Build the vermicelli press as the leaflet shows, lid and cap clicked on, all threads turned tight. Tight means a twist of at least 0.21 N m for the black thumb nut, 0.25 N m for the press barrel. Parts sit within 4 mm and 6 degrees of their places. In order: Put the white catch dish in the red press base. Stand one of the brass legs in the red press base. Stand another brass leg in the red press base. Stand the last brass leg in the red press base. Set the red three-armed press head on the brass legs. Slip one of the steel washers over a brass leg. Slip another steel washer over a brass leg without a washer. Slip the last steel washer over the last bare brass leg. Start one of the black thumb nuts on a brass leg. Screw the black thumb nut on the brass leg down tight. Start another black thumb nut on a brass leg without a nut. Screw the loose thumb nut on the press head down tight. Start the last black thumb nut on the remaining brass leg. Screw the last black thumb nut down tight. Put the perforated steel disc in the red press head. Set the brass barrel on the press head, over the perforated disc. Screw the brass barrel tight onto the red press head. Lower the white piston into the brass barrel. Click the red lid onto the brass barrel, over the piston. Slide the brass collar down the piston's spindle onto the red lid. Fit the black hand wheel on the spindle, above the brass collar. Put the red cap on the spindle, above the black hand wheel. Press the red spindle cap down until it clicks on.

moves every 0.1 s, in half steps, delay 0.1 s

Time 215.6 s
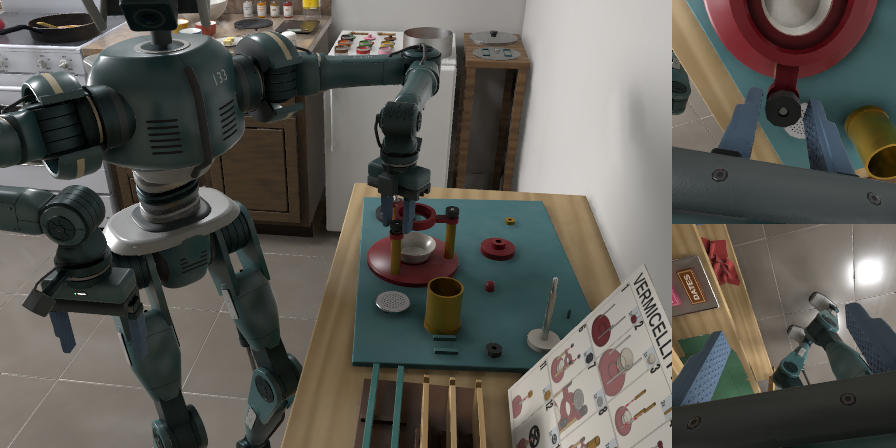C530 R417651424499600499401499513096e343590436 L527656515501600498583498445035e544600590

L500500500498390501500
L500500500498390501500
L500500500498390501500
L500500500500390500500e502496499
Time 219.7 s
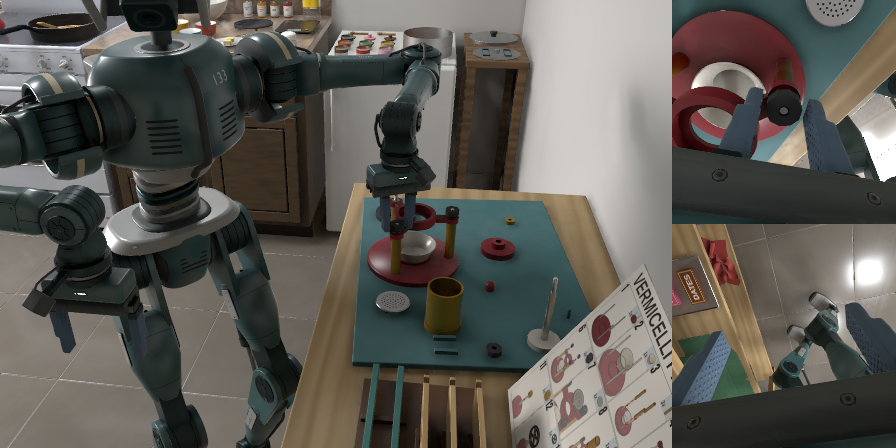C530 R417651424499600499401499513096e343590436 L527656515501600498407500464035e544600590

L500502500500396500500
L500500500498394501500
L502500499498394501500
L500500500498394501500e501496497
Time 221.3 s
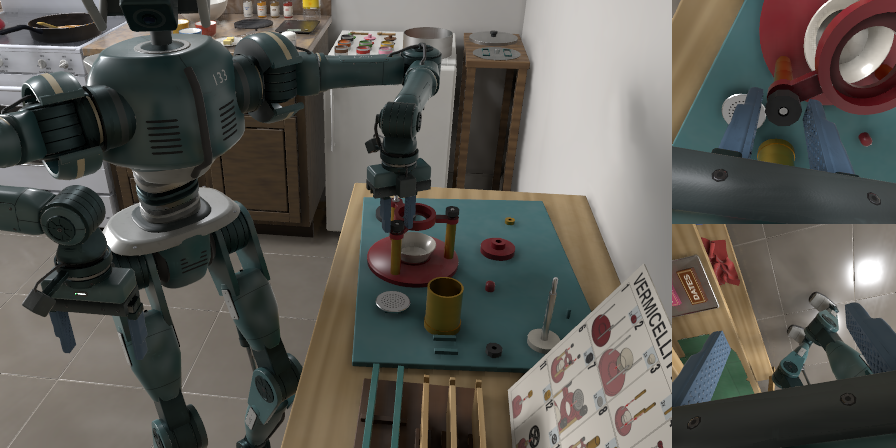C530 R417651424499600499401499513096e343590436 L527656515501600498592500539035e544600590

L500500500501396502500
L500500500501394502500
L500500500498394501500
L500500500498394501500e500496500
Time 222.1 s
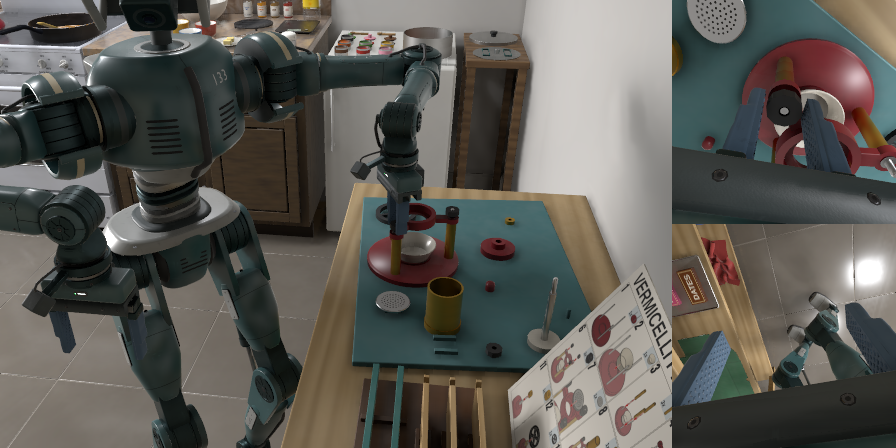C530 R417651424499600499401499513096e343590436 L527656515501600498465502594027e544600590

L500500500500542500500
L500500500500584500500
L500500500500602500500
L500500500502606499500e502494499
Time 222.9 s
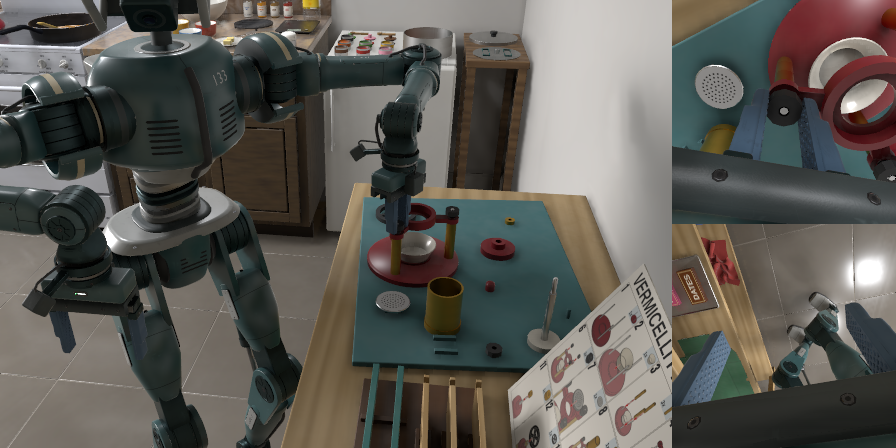C530 R417651424499600499401499513096e343590436 L527656515500600498573501568025e544600590

L500500500502606499500e502494499
L500500500502606499500
L500500500501606497500
L500500500501606497500
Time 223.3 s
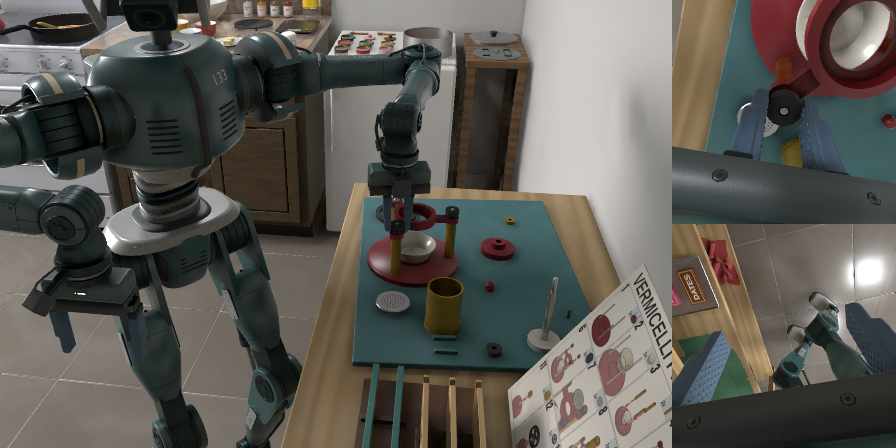C530 R417651424499600499401499513096e343590436 L527656515501600498600499496025e544600590

L500500500500606500500
L500498500500606500500
L500498500500606500500e501494502
L500498500501606497500
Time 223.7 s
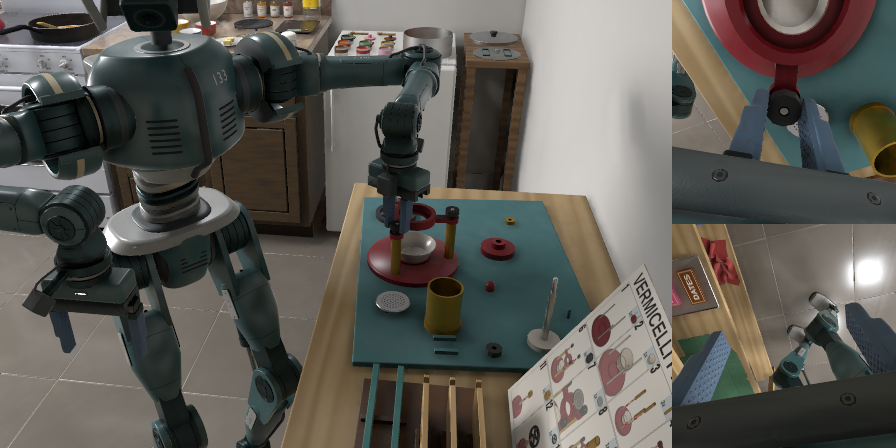C530 R417651424499600499401499513096e343590436 L527656515501600498567498426025e544600590

L500498500501606497500
L500498500502606499500
L500498500500606500500
L502498499500606500500e501496502
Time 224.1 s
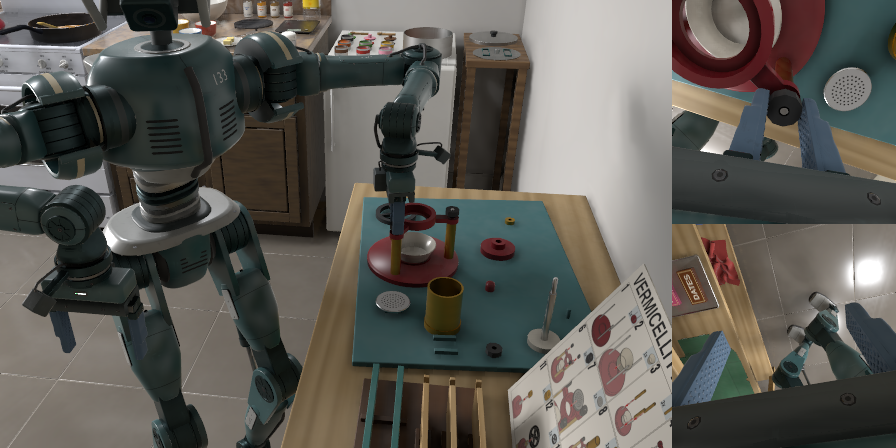C530 R417651424499600499401499513096e343590436 L527656515501600498494498400025e544600590

L502498499502604499500
L502498499502606499500
L500498500501606497500
L500498500499606498500e501496502
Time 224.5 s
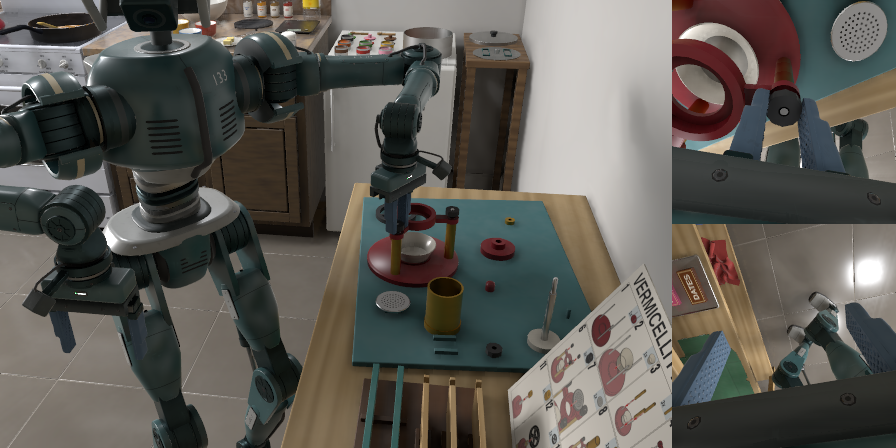C530 R417651424499600499401499513096e343590436 L527656515501600499424499435025e544600590

L500498500502606499500
L500498500501600497510
L500498500499562498500
L500498500500522500500
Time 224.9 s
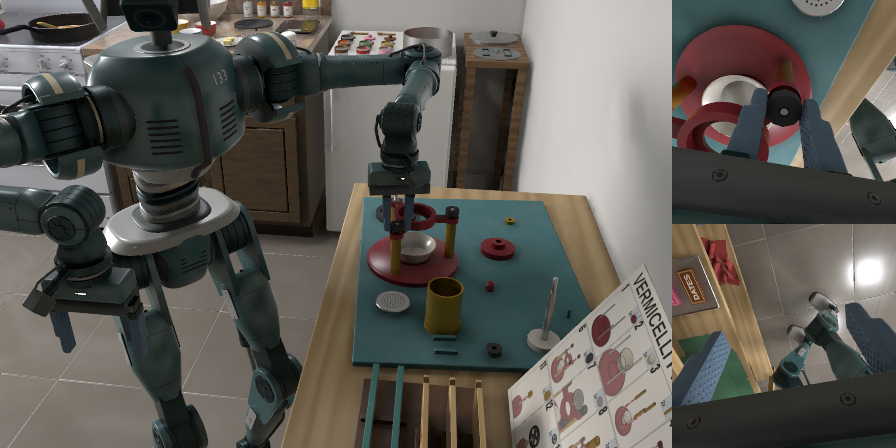C530 R417651424499600499401499513096e343590436 L527656515501600498400501502032e544600590

hold
hold
hold
hold
L500500500500458500500
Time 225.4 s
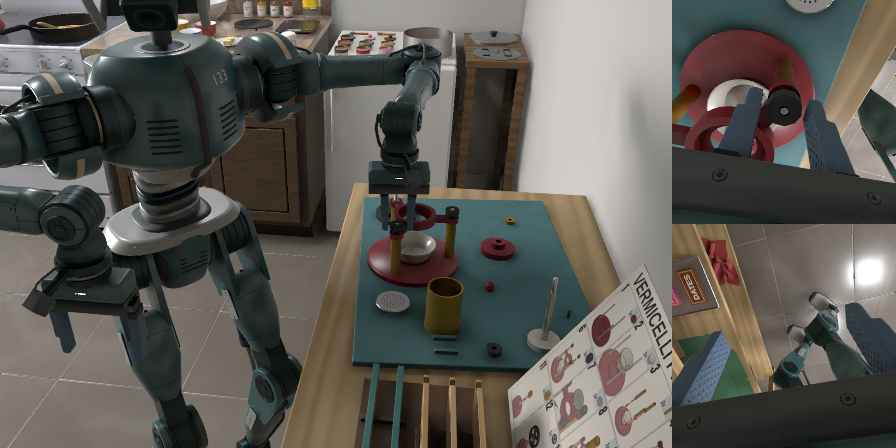C530 R417651424499600499401499513096e343590436 L527656515501600498400501506035e544600590

L500500500500414500500e503496501
L500502500500398500500
L500500500498396501500
L500500500498396501500
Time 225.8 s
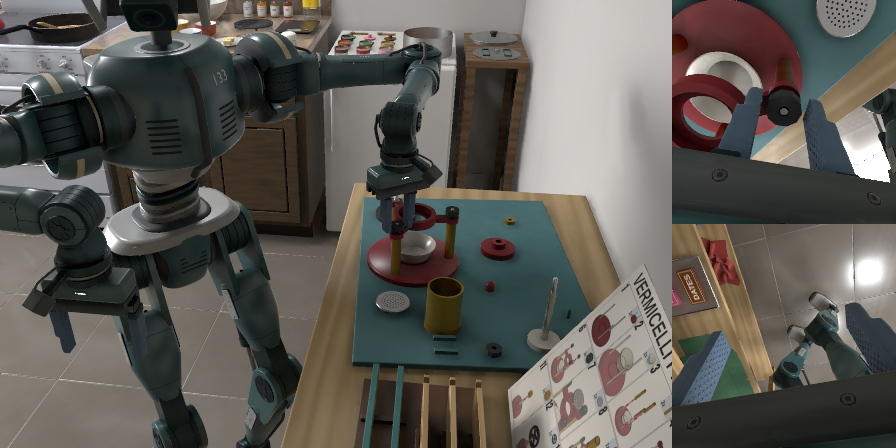C530 R417651424499600499401499513096e343590436 L527656515501600498414500449035e544599590

L500500500498396501500
L500500500500398500500e502496499
L500500500501396502500
L500500500498396501500
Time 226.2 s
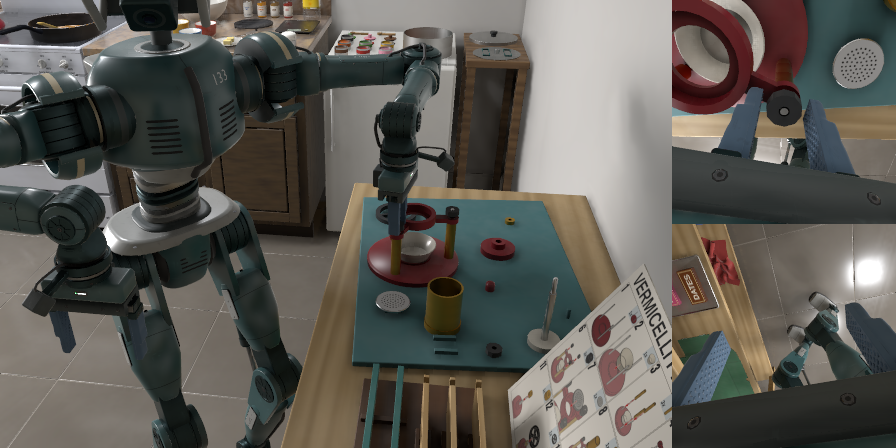C530 R417651424499600499401499513096e343590436 L527656515501600499475499403035e544600590

L500500500498398501500
L500500500498398501500
L500500500498396501500e501496497
L500500500498396501500
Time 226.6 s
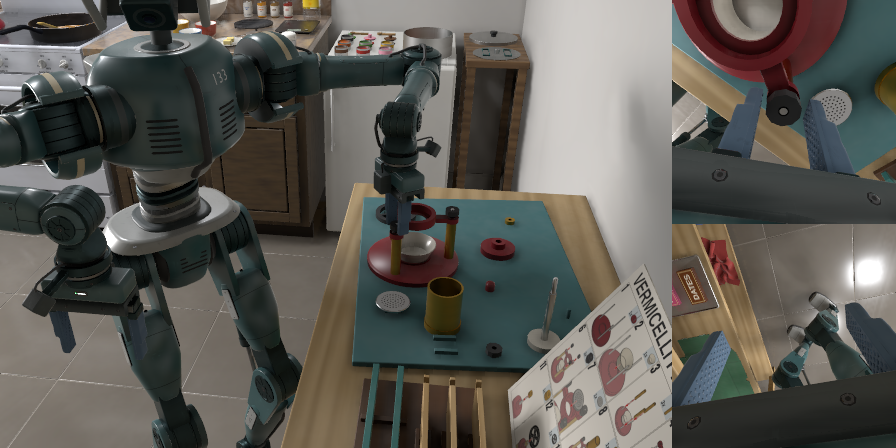C530 R417651424499600499401499513096e343590436 L527656515501600498549498413035e544600590

L500500500498396501500
L500500500501396502500
L500500500501396502500
L500500500498398501500e500496500
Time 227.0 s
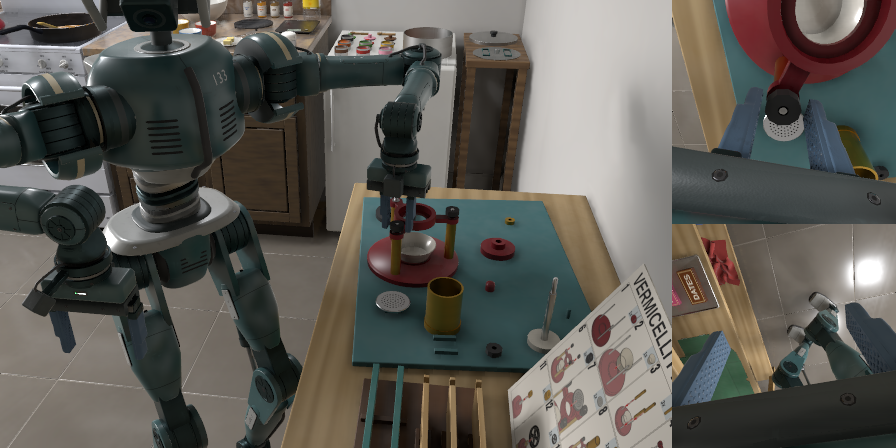C530 R417651424499600499401499513096e343590436 L527656515501600499596499473035e544600590

L500500500498396501500
L500500500500398500500
L500500500500404500465
L500500500500438500500
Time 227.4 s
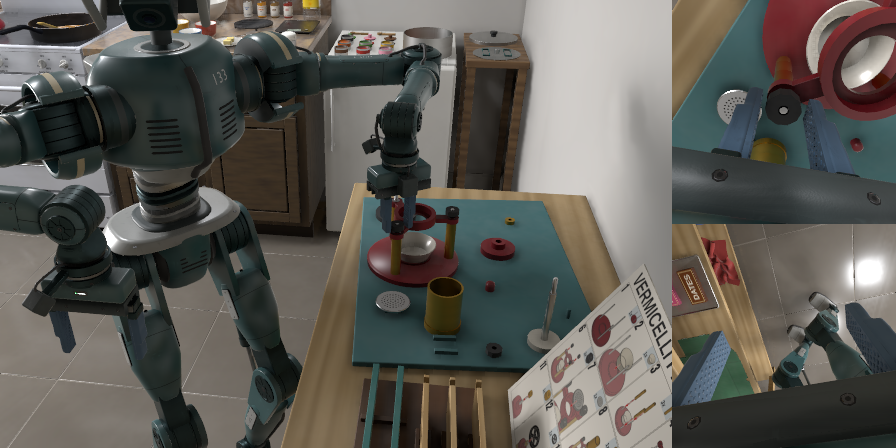C530 R417651424499600499401499513096e343590436 L527656515501600498588500547035e544600590

L500500500500486500500
L500500500500538500500
L500500500500580500500e501496502
L500500500502598499500
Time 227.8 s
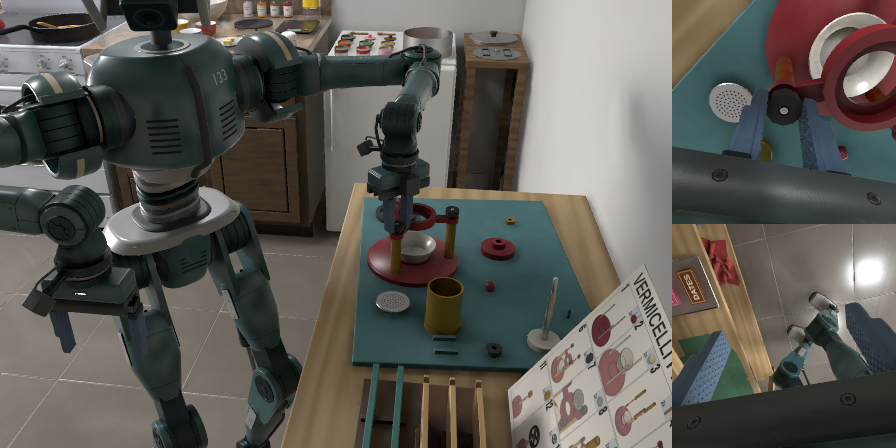C530 R417651424499600499401499513096e343590436 L527656515501600498589500545026e544600590

L500500500502602499500
L500500500501602497500
L500500500499602498500e501494502
L500500500499600498500
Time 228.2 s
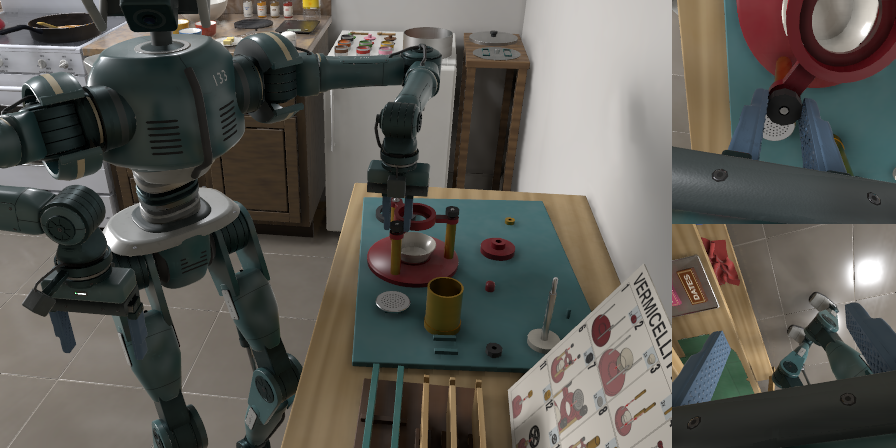C530 R417651424499600499401499513096e343590436 L527656515501600498596499471026e544600590

L500500500501600497500
L500500500501600497500
L500500500499602498500
L500500500500600500500
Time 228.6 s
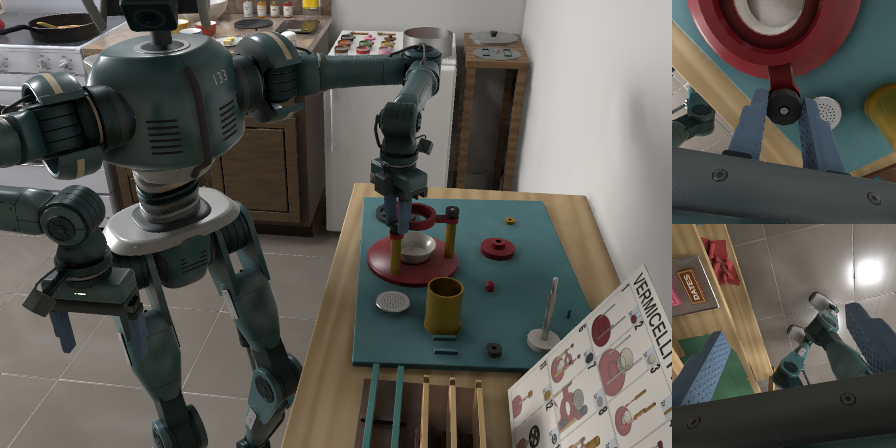C530 R417651424499600499401499513096e343590436 L527656515501600499550498414026e544600590

L500500500500602500500e503494501
L500500500500604500500
L500500500501604497500
L502500499501602497500
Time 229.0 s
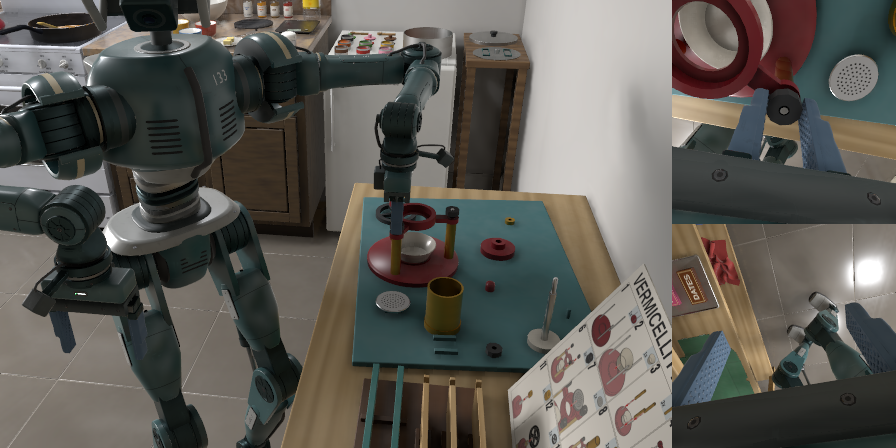C530 R417651424499600499401499513096e343590436 L527656515501600498477499403025e544599590

L500500500500602500500
L500500500500604500500
L500500500502598499500
L500500500502562499500e502494499
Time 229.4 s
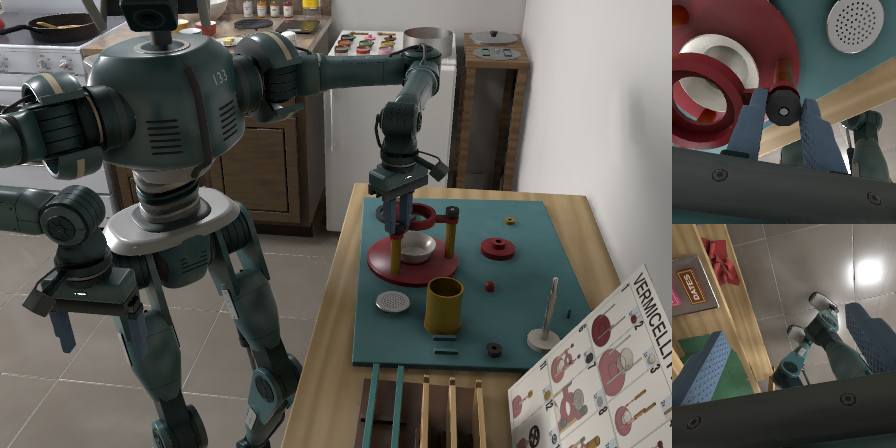C530 R417651424499600499401499513096e343590436 L527656515501600498417500444027e544600590

L500500500500524500500
hold
hold
L500500500500538500500
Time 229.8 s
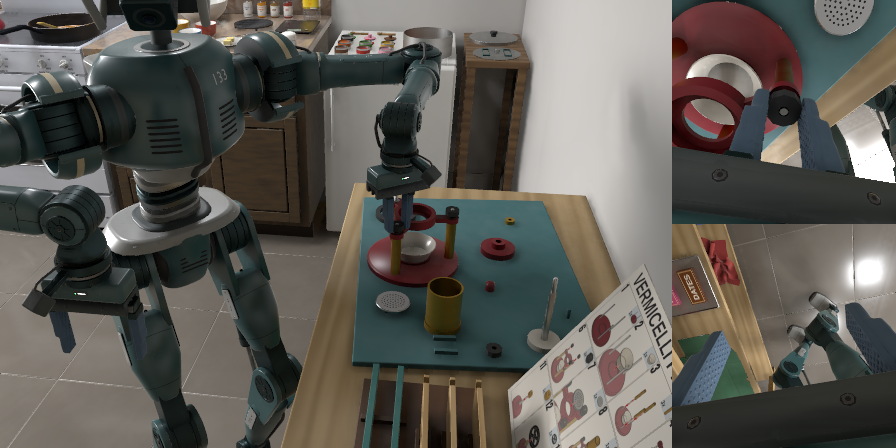C530 R417651424499600499401499513096e343590436 L527656515501600498408500460025e544599590

L500500500500572500500
L500500500502556499500
L501500502502524499500
hold
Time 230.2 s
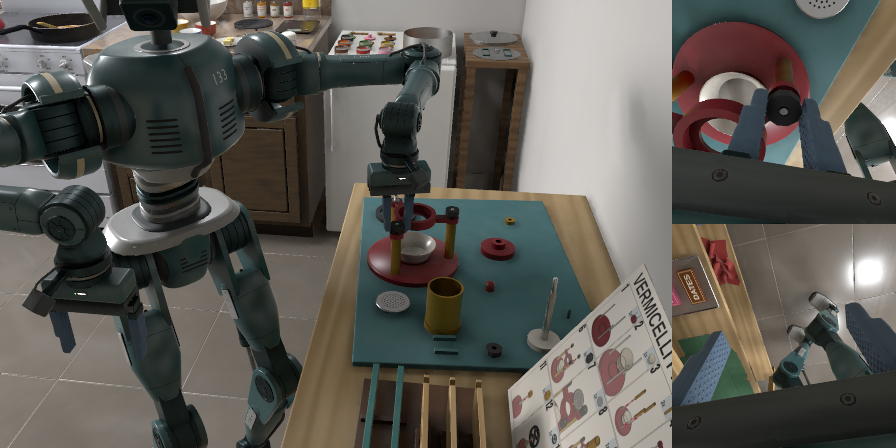C530 R417651424499600499401499513096e343590436 L527656515501600499400501492026e544600590

hold
L500500500500502500510
L500500500500502500508
hold
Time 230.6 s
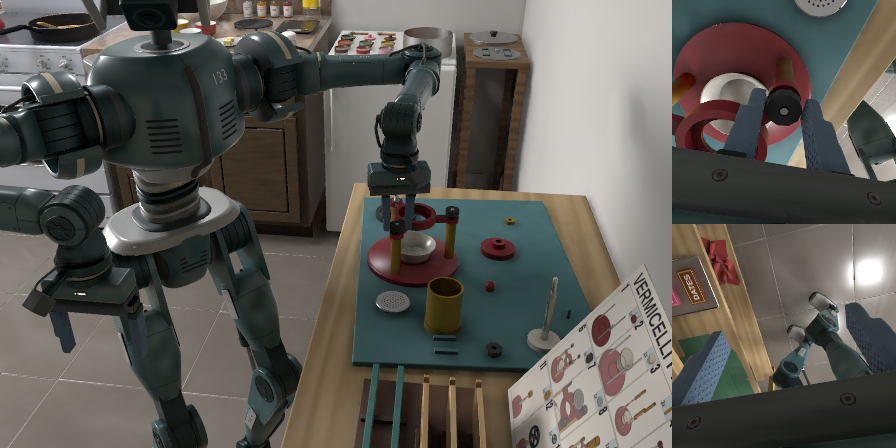C530 R417651424499600499401499513096e343590436 L527656515501600499400501493034e544600590

hold
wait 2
L502478499
L505460493497498499509
L515466474495486498500
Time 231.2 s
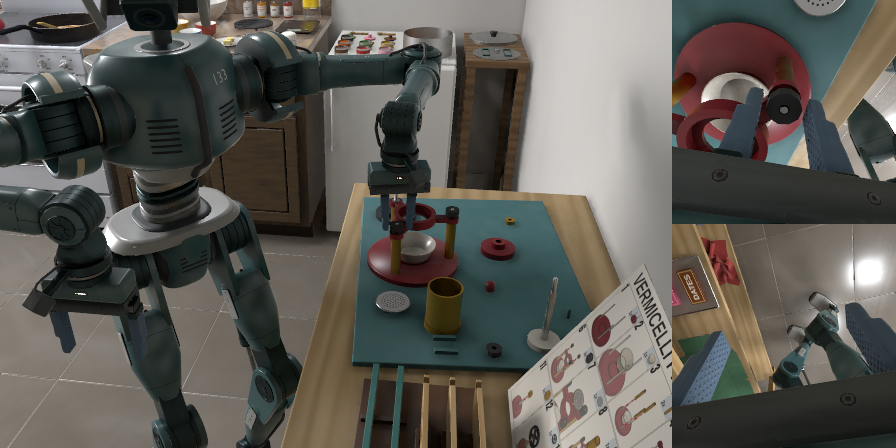C530 R417651424499600499401499513096e343590436 L527654515501600499400501494034e544599590

L527484456496476500500
L535498443493470499500
L539508436492464498500e503498455
L540512435491464496500e502496453
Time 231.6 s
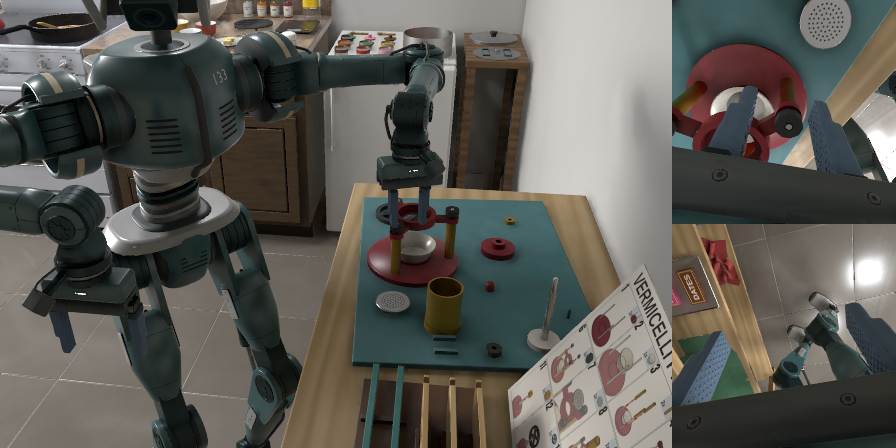C530 R417651424499600499401499513096e343590436 L532649507502600495402500478043e544598584

L541512433491464496500
L540514435491464496500
L540514435491464496500
L542514434490464494500
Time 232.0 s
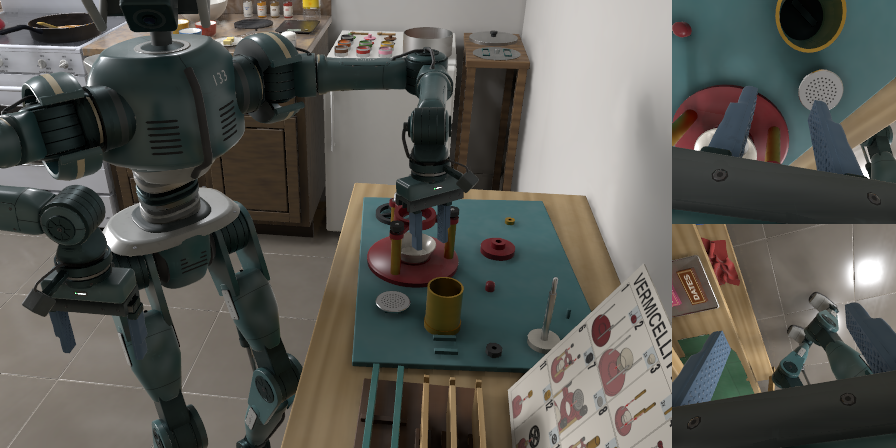C530 R417651424499600499401499513096e343590436 L541652492506599490412500453043e545598573

L541516437492464493500
L541518437492464493500
L541520437492464493500
L541520437492464493500
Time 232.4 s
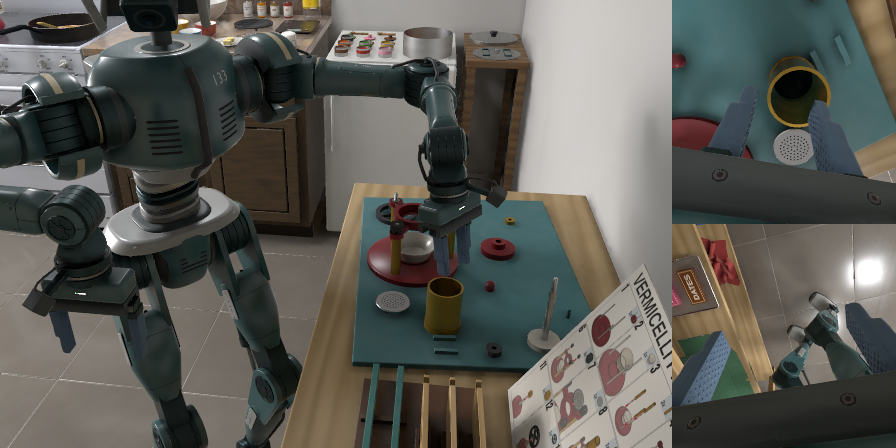C530 R417651424499600499401499513096e343590436 L550656479513598486428500430043e543600562

L542522439494464492500
L541526442494464489500
L539532445494464489500
L532546454495466491500
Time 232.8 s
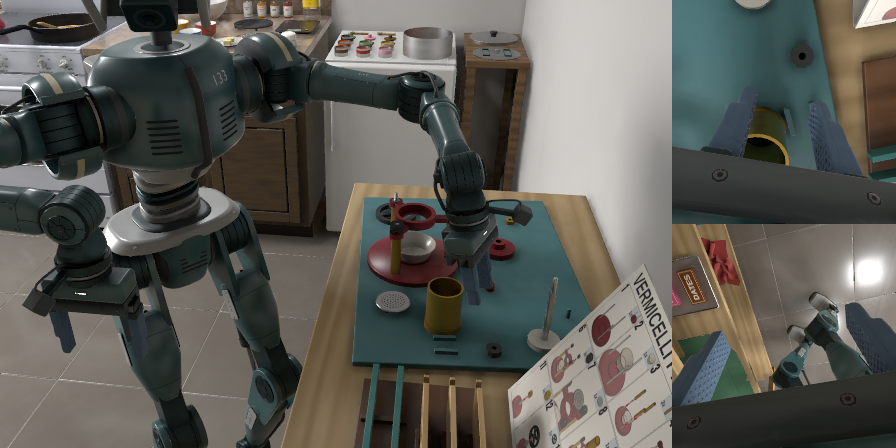C530 R417651424499600499401499513096e343590436 L559661465522597487450499413043e539603547

L523558467496470493500
L513558482497480495500
L506550494
L502530499
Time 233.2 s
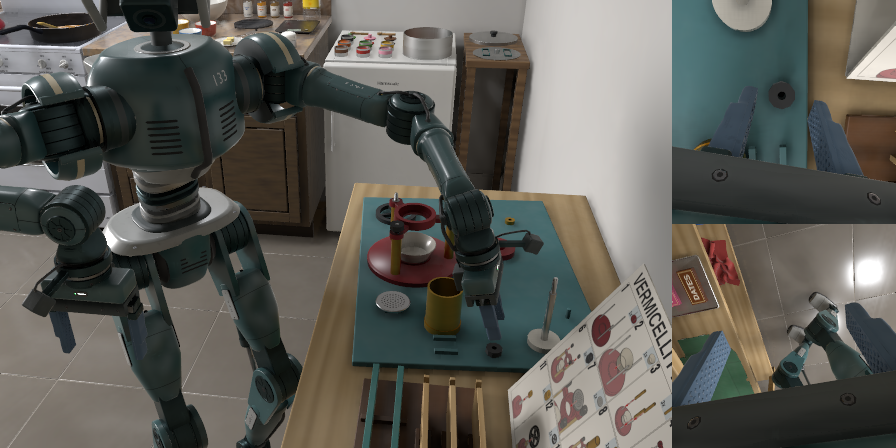C530 R417651424499600499401499513096e343590436 L564672457529595490470499405043e533608536

hold
hold
L499500503
hold
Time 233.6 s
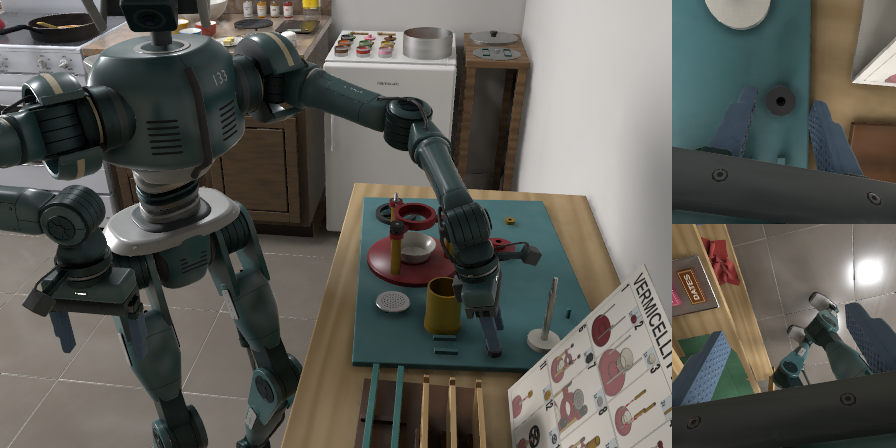C530 R417651424499600499401499513096e343590436 L564676457529595490470499405043e532610536

hold
hold
L500514500500492500500
L500528500500486500500
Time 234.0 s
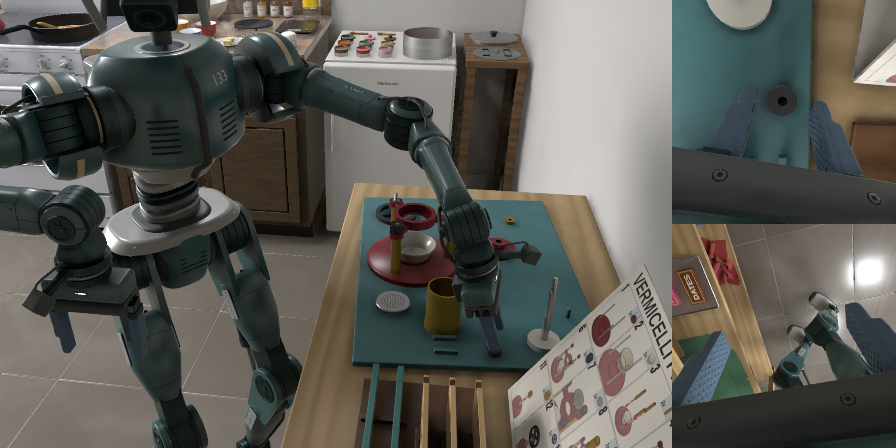C530 R417651424499600499401499513096e343590436 L564676458529595490470499405043e532610536

L499536498500488500500
L499532498
L500520500
hold
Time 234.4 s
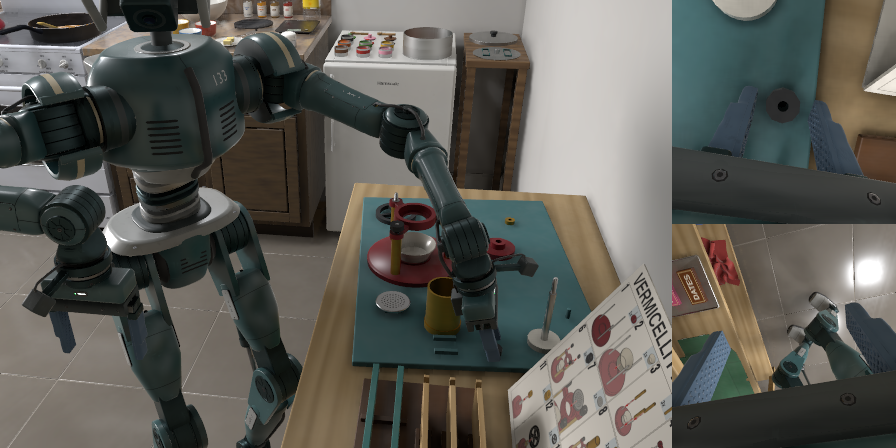C530 R417651424499600499401499513096e343590436 L564683457530595492478499403043e530614533

hold
L500500500500500500460
L500500500500500500460
L500500500500500500462
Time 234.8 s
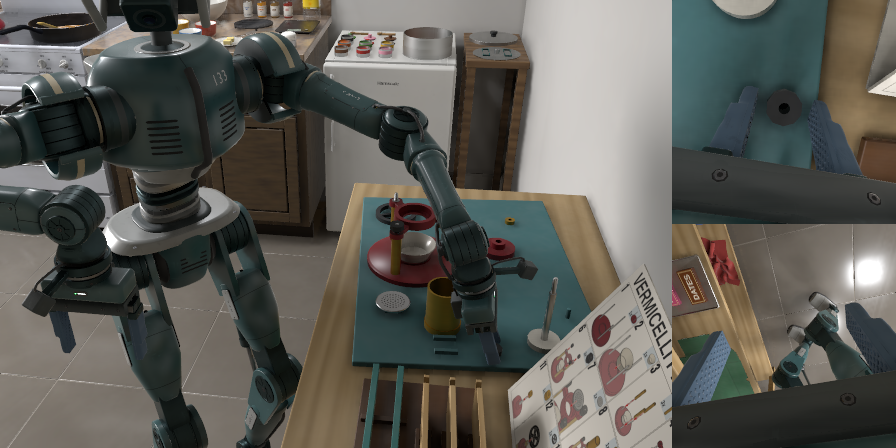C530 R417651424499600499401499513096e343590436 L564683457530595492478499403038e530614533

hold
hold
hold
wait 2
L500480513500496500500
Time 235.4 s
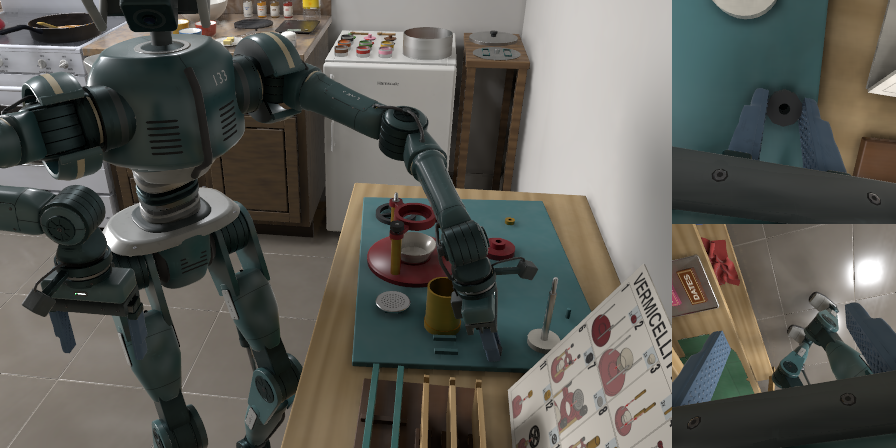C530 R417651424499600499401499513096e343590436 L564683457530595492478499403026e530614533

L502460529500490500500
L502454546500480500500
L499462557500470500500
L498464564500464500500
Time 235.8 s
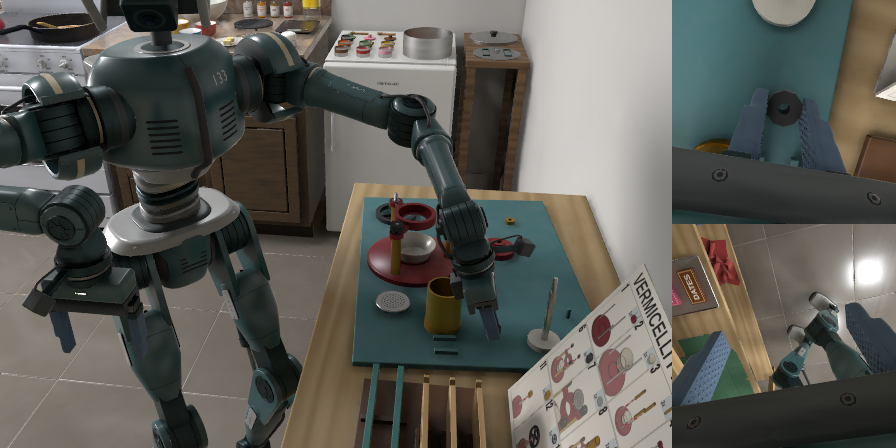C530 R417651424499600499401499513096e343590436 L564676465531595495488499401026e534610539

L496466565501462502500
L494468565501462502500
L491470564501464502500
L488470567500464500500
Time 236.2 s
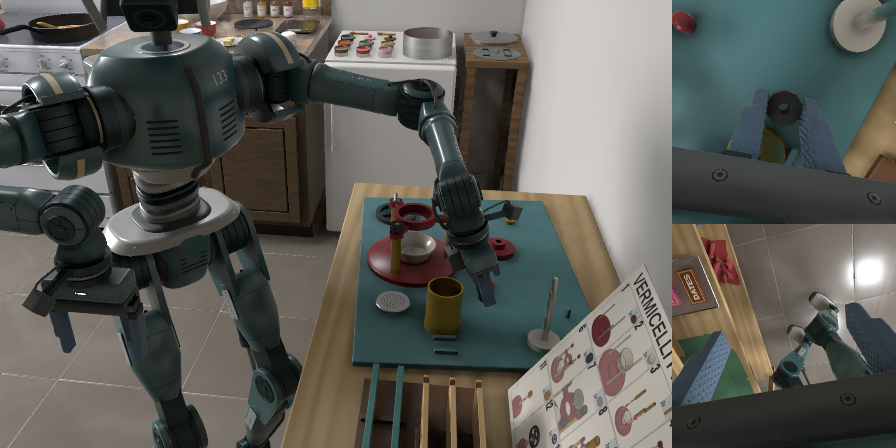C530 R417651424499600499401499513096e343590436 L563668479531595504516498401026e540606550

L486470567500464500500
L485470565501464502500
L482470564501464502500
L480472565501464502500
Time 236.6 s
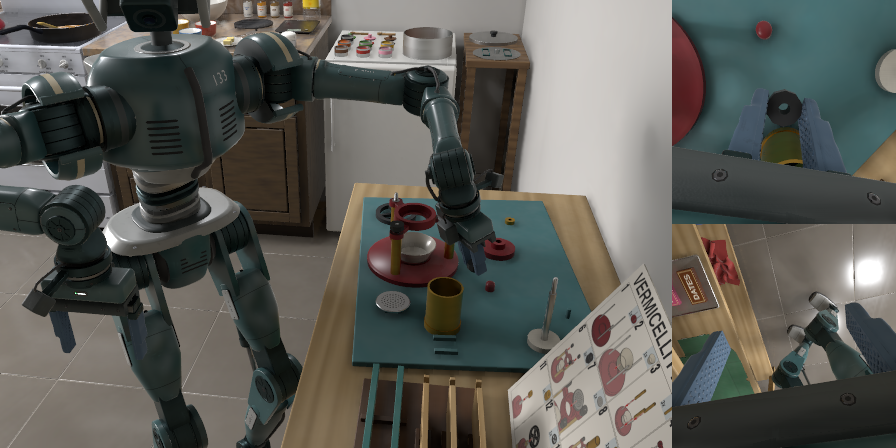C530 R417651424499600499401499513096e343590436 L560662493528595511542498409026e543603561

L479472563501464502500e506484542
L477472564502462499500
L475472563502464499500
L474474562501464502500
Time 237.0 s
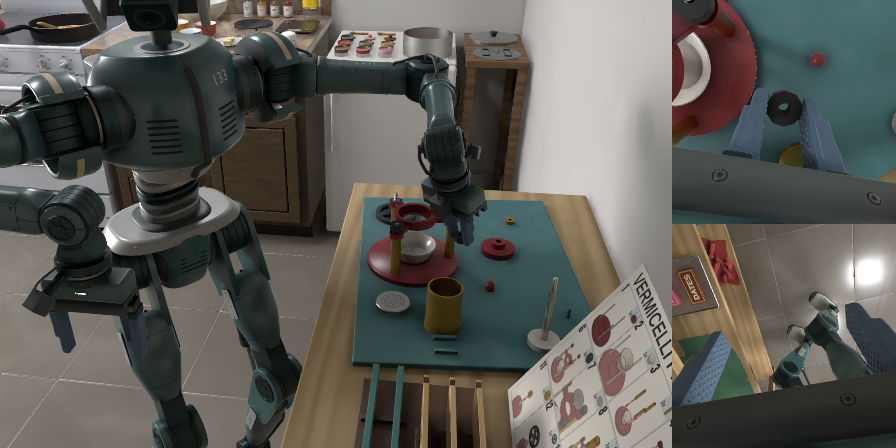C530 R417651424499600499401499513096e343590436 L555655507524595519565498424026e545600571

L473474560501464502500
L468472560501464502500
L467472558500464500500
L466474559500464500500
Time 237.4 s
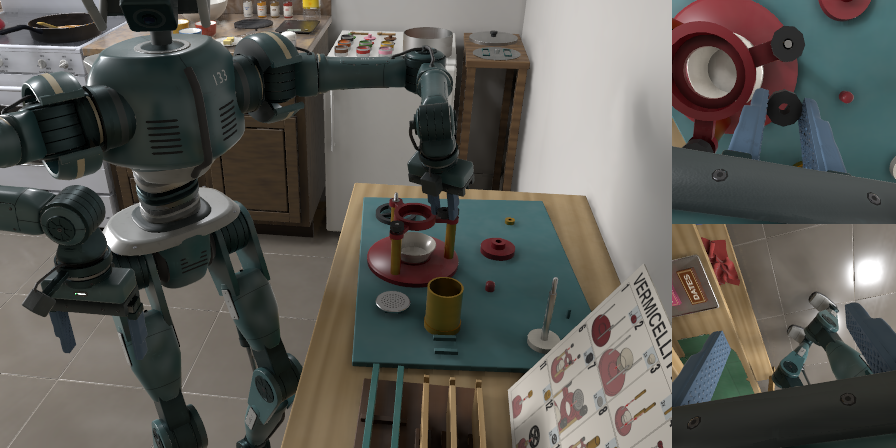C530 R417651424499600499401499513096e343590436 L549649521517595524583499445026e545599581

L465476557501464502500
L462478556501464502500
L461478555501464502500
L458478557500464500500
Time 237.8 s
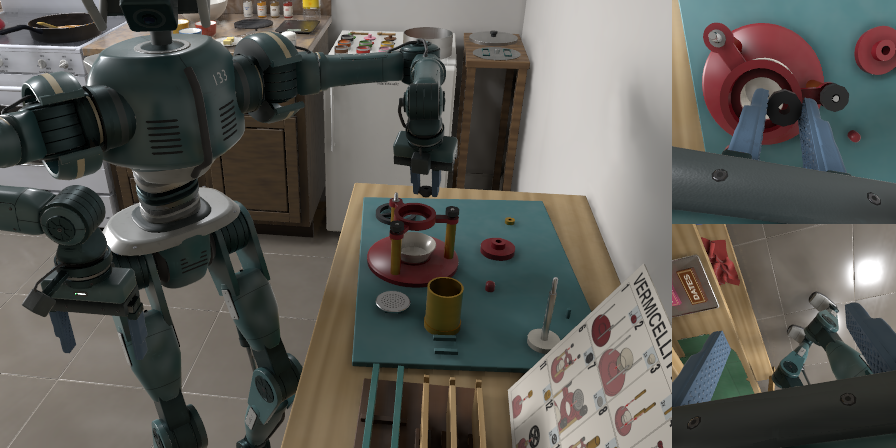C530 R417651424499600499401499513096e343590436 L541644533510596528595499469026e543598592

L457482555500464500500
L457488550501472502500
L459498542501480502500
L470514529
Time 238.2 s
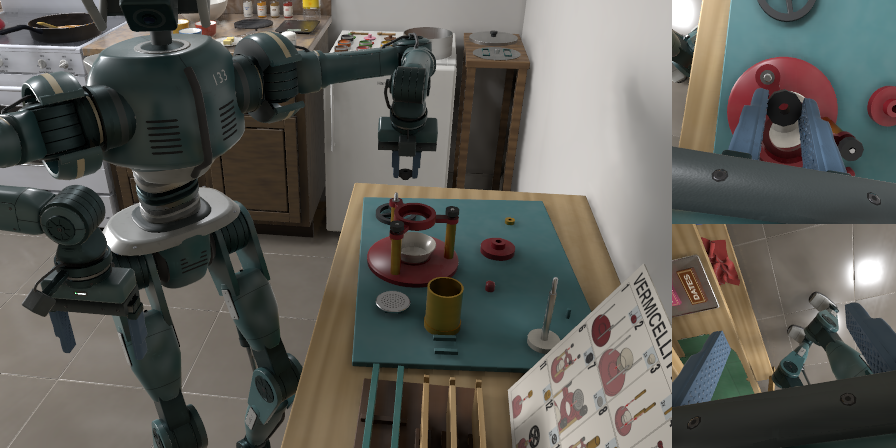C530 R417651424499600499401499513096e343590436 L532641545503596529600499492026e541598602

L483528516
L496522505
L500508500
hold
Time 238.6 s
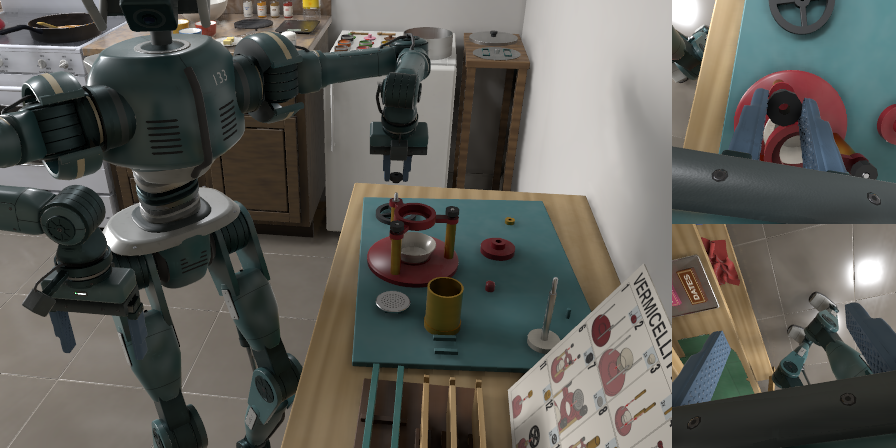C530 R417651424499600499401499513096e343590436 L529645548502596529600500495026e539599606

hold
hold
L502518499
L504536498502500499500
L502536499
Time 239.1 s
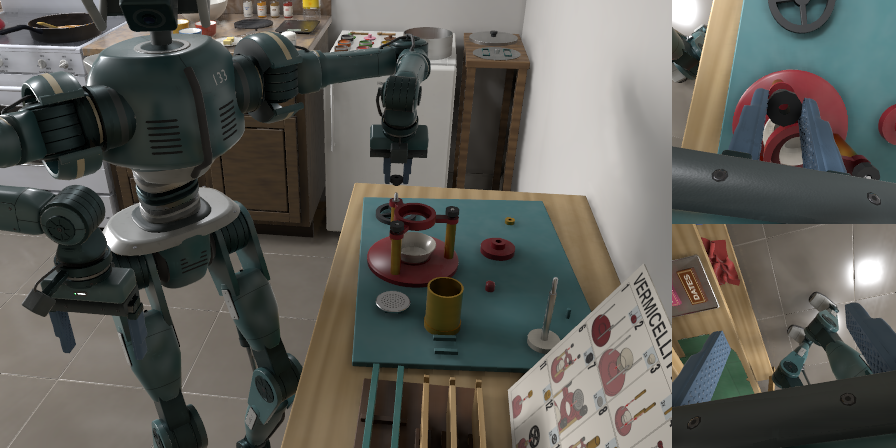C530 R417651424499600499401499513096e343590436 L529648548502596530600500495026e539599606

L500526500
L500522500
L500522500
L500514500
